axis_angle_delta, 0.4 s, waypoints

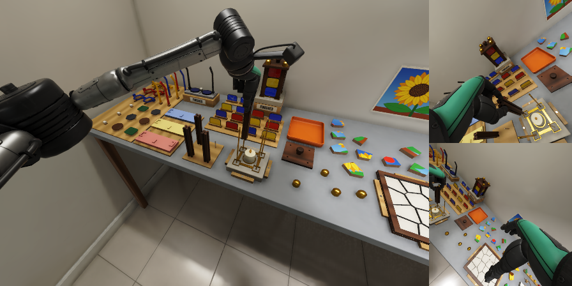R 408 -364 418, 1 0 -100, 100 -1 1, 96, tips 15 -12 123, 21 106 124, 4 106 125, -13 107 122, -28 104 102. L 601 -13 205, 3 -2 -100, -96 26 -3, 4, tips 15 -34 124, 16 -60 125, 6 -45 62, -10 -43 56, -22 -42 51. Base. Head 9 33. Camera 162 13 461, 72 13 -68, 15 -99 -3

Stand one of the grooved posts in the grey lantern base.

right position: 0.0 0.1 0.0; rotation: -0.14 0.60 0.79 0.6
left position: 0.0 0.1 -5.1; rotation: -0.93 0.29 0.22 0.2; gripper: 0.0; thumb: 0.2 -1.7 -0.6; index: 0.2 1.7 -0.6; middle: 0.0 0.0 0.0; ring: 0.0 0.0 0.0; little: 0.0 0.0 0.0
base: 0.0 0.0 0.0
